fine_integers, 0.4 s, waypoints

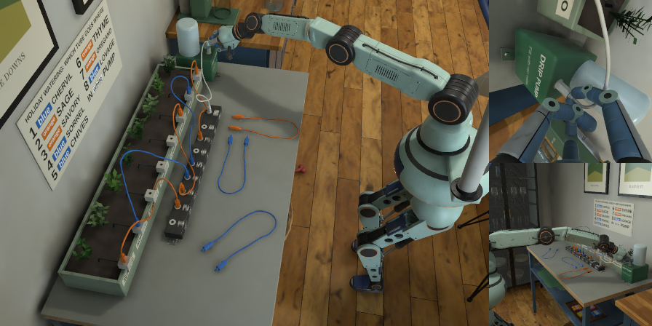R 824 -327 961, 79 -12 -60, 58 -15 80, 15, tips 0 27 102, 8 5 142, -8 6 142. Base. Camera 417 1136 2072, 11 -63 -77, -98 -18 1
82440,-32668,96065,18206,14705,7847,1469,0,2659,10217,813,546,14160,-777,573,14231,0,0,0

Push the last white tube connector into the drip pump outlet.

82467,-32601,94925,18291,14788,7809,186,0,2651,10325,-468,-180,13380,468,-222,13455,2,-22,0
